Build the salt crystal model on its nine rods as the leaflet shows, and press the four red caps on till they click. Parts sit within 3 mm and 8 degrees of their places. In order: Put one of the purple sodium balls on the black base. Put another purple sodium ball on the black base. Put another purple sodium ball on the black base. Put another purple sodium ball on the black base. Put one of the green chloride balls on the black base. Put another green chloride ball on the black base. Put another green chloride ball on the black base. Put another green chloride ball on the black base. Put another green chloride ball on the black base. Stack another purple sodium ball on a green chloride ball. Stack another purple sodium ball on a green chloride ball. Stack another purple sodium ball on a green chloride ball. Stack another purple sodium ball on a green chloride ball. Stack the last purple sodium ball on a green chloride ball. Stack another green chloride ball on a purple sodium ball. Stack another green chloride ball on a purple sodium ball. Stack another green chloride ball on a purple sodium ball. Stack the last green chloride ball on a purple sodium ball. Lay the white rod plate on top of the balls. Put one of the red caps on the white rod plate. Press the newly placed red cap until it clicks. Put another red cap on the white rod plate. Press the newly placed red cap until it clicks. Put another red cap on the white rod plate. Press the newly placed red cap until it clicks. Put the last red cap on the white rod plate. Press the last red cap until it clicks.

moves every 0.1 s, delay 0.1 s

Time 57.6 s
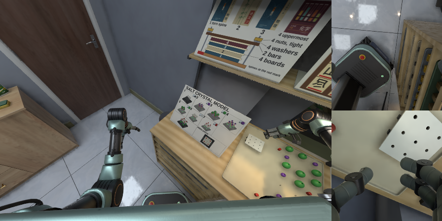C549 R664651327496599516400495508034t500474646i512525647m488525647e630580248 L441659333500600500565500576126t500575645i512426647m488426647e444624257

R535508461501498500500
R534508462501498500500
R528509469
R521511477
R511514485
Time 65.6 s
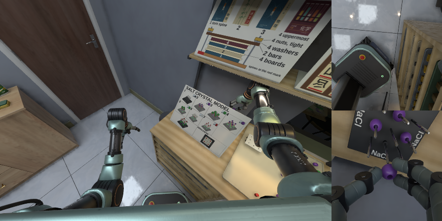C549 R624644381500598519404494529012t500486646i512515647m488515646e595586296 L441659332500600500565500576126t500575645i512426647m488426647e444624256

R499506499
R499506499
R499505499500500500500
R498505498
R498505498
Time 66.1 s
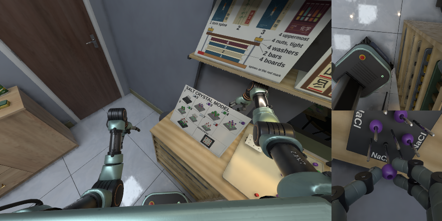C549 R624647381500598519405494529012t500486646i512515647m488515646e594585296 L441659332500600500565500576126t500575645i512426647m488426647e444624256

R499503498
Rt500503499
R499498499t500501500i500499500m500499500
Rt500499500i500501500m500501500
Rt500498500i500502500m500502500
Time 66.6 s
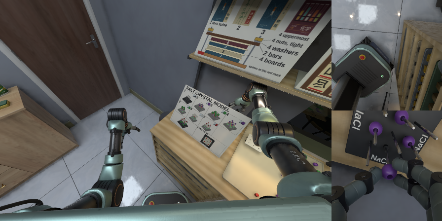C549 R624649381500598519405494529012t500486646i512515647m488516646e594585296 L441659332500600500565500576126t500575645i512426647m488426647e444624256

Rt500497500i500504500m500504500
Rt500496500i500504500m500504500
Rt500496500m500502500
Ri500501500
R499497498
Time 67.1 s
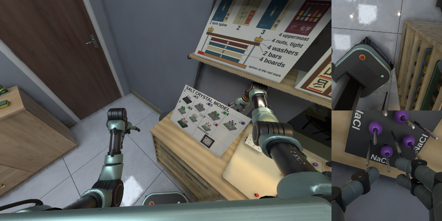C549 R624649381500598519405494529021t500481646i512519647m488520647e594585297 L441659332500600500565500576126t500575645i512426647m488426647e444624256

R500490497
R502484495
R511485485500502500500
R521489474500504500500t500499500i500501500m500501500
R528494465500508500500
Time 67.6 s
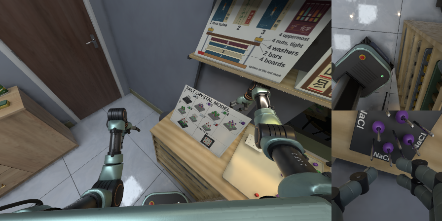C549 R626644379500598519405494530023t500480646i512519647m488520647e597587293 L441659332500600500565500576126t500575645i512426647m488426647e445624256

R531497462500513500500t500498500i500502500m500502500
R531499462501516499500i500502500
R530500464501517499500t500497500i500503500m500502500
R529501465500518499500m500502500
R530501466500518499500t500497500i500503500m500503500
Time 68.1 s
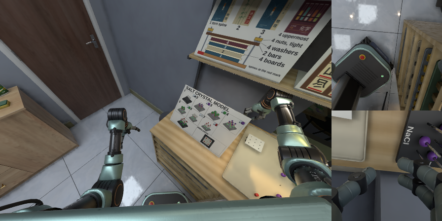C549 R643644360506598519415495552027t500477646i512522647m488522647e612593274 L441659332500600500565500576126t500575645i512426647m488426647e444624257

R531502465500518499500
R532502465500518499500t500497500i500503500m500503500
R531503466500518499500
R531503467500518499500t500497500i500503500m500503500
R530503468500518499500m500502500
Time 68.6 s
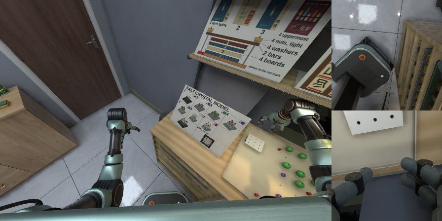C549 R660646341514598515438497578035t500473646i512525647m488525647e624588258 L441659333500600500565500576126t500575645i512426647m488426647e444624257

R530504467500518498500t500498500i500502500m500502500
R531504466500518498500
R531504466500517499500t500498500i500502500m500502500
R530504466500518499500m500502500
R530504465499518499500t500497500i500503500m500503500
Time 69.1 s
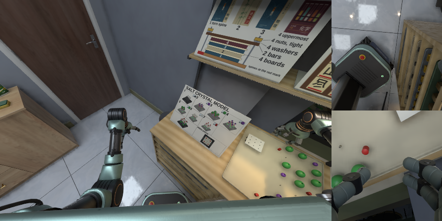C549 R678649324521597509467498594041t500471646i512528647m488528647e631578247 L441659333500600500565500576126t500575645i512426647m488426647e444624257

R529504464499518499500
R528504464500518498500t500497500i500503500m500503500
R528503462499519498500
R527503462499518499500
R527504460499516499500
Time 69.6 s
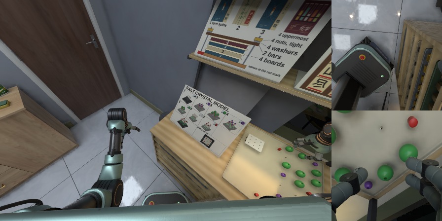C549 R694652304525597500502499600048t500467646i512532647m488532647e634571243 L441659333500600500565500576126t500575645i512426647m488426647e444624257

R526505458499513499500
R523506463500508499500
R518507470500504500500
R511509480
R505511490
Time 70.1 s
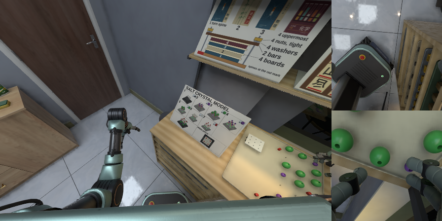C549 R708655285525597495522500598049t500467646i512532647m488532647e634571242 L441659333500600500565500576126t500575645i512426647m488426647e444624257

R501507496
hold
R499498498
R499498498500500499500
hold
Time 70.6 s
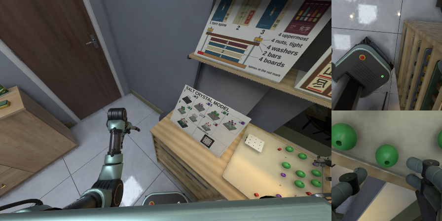C549 R709659282525597494522500598049t500467646i512532647m488532647e633575243 L441659333500600500565500576126t500575645i512426647m488426647e444624257

hold
hold
hold
R498497499
R497497499
R498498499
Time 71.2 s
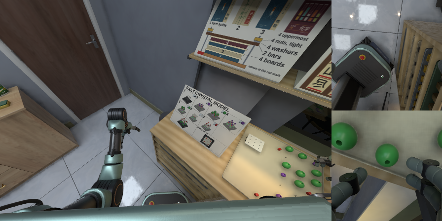C549 R709659282525597494522500598049t500467646i512532647m488532647e633575243 L441659333500600500565500576126t500575645i512426647m488426647e444624257

hold
hold
hold
R498504498
R497510498t500502500i500499500m500499500
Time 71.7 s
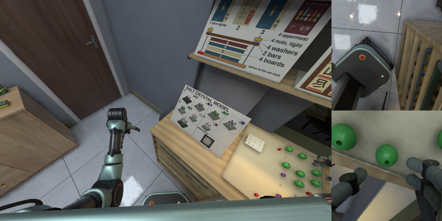C549 R709659282525597494522500598049t500467646i512532647m488532647e633574243 L441659333500600500565500576126t500575645i512426647m488426647e444624257

R498513499t500505499i500496499m500497499
R499513499t500503500i500497500m500497500
R498513499t500504499i500497500m500497500
R499510499t500500499i500499500m500499500
R499505499t500499500
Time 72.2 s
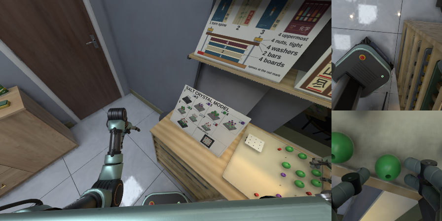C549 R709666282525597494522500598042t500470646i512529647m488529646e630581248 L441659333500600500565500576126t500575645i512426647m488426647e444624257

hold
hold
Rt500504500i500496500m500496500
Rt500505500i500495500
Rt500505500i500495500m500496500
Rt500505500i500495500m500496500
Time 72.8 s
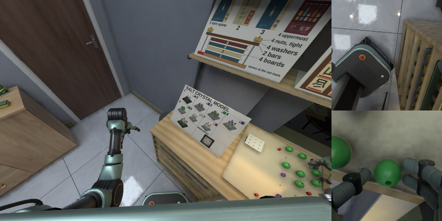C549 R709668282525597494522500598037t500473645i512526647m488526646e629582250 L441659333500600500565500576126t500575645i512426647m488426647e444624257

Rt500505500i500495500m500496500
Rt500502500i500498500m500496500
Rt500499500i500500499m500496500
Rt500504499i500497499m500499500
Rt500508498i500495499m500498499
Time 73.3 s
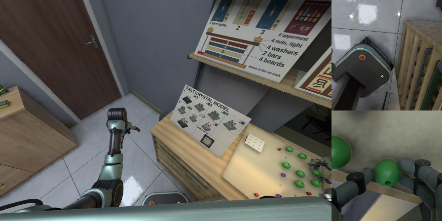C549 R709668282525597494522500598030t500475646i512523647m488522647e629582250 L441659333500600500565500576126t500575645i512426647m488426647e444624257

R499494498t500506498i500497499m500499499
R498489499i500496499m500498499
R498482498t500504499
R497477500m500497499
R492475507i500495499
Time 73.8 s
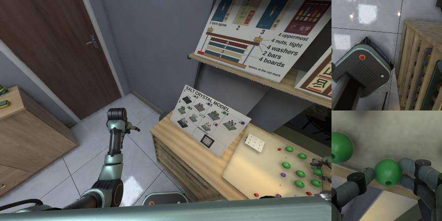C549 R709664282525597494522500598029t500477645i512523647m488523646e631579245 L441659333500600500565500576126t500575645i512426647m488426647e444624257

R484477516
R474482527
R466487536500501501500t500505499
R463491539
R463492539500501500500
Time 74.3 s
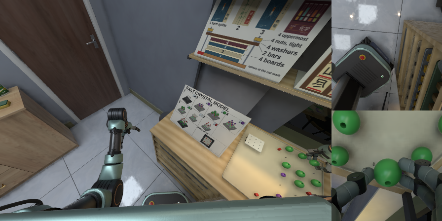C549 R699654294525597494523500597029t500477646i512522647m488523646e635570241 L441659333500600500565500576126t500575645i512426647m488426647e444624257

R461491538500501500500
R459490538501501500500
R459491536501501500500
R458491535500501500500t500506498m500497499
R458490533500501500500i500495499
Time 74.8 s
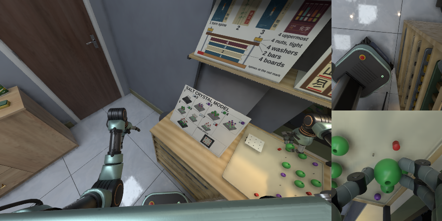C549 R678650316525597494524500597029t500477646i512522647m488523646e630580248 L441659333500600500565500576126t500575645i512426647m488426647e444624257

R456490533500502500500
R456490532
R456490533500501500500
R457490532
R457491532500501500500
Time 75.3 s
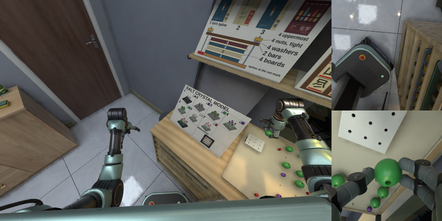C549 R655645334525597493527500596028t500477645i512522647m488523646e619593262 L441659333500600500565500576126t500575645i512426647m488426647e444624257

R456492533
R456493533500501500500
R458494533500502500500
R457495535
R458496536
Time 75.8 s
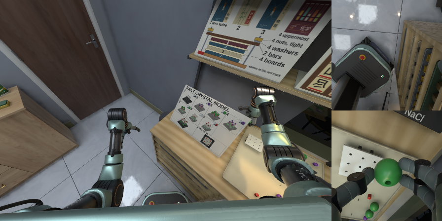C549 R632642353524597492529501596028t500477645i512522647m488523646e600599281 L441659333500600500565500576126t500575645i512426647m488426647e444624257

R459498535501501499500
R461499534
R467499529
R474500522
R484502513
